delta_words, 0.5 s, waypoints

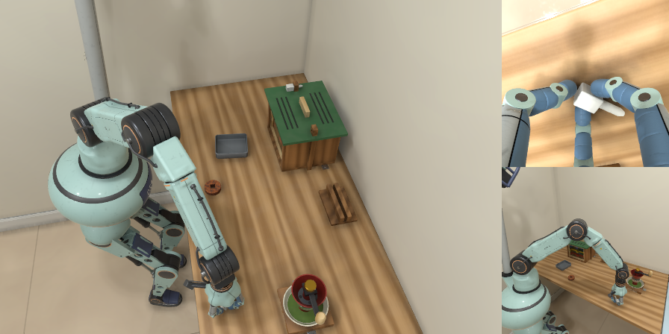R -82 1148 436, 0 100 0, 58 0 81, 19, tips 0 -19 147, 16 6 146, -16 6 146. Base. Camera 1164, -1 77 63, 100 1 0

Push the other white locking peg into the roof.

R right 2 up 26 away 5 close 15t500500500i490498497m510499496 B500500500
